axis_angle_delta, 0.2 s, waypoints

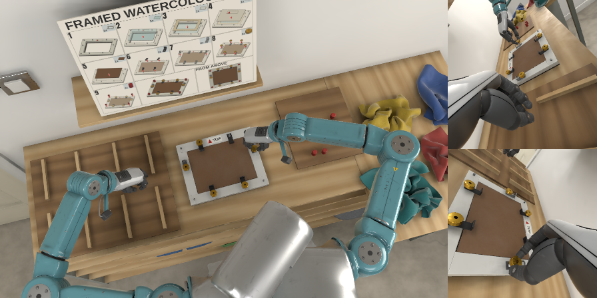R 523 -99 871, 0 0 -100, 52 85 0, 8, tips 15 30 124, 16 60 126, 6 45 63. L 473 291 909, 0 0 -100, -36 93 0, 5, tips 15 -37 125, 24 -57 125, 6 -57 126. Base. Camera 65 119 2159, 35 -9 -93, -25 -97 0

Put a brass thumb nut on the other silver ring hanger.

right position: 0.3 0.0 -0.6; rotation: -0.63 0.44 -0.64 0.4; gripper: 0.0; thumb: 0.1 1.1 -0.3; index: 0.2 -1.1 -0.3; middle: 0.0 0.0 0.0
left position: 0.0 0.0 0.0; gripper: 0.5; thumb: 0.0 0.0 0.0; index: 0.0 0.0 0.0; middle: 0.0 0.1 0.0
base: 0.0 0.0 0.0
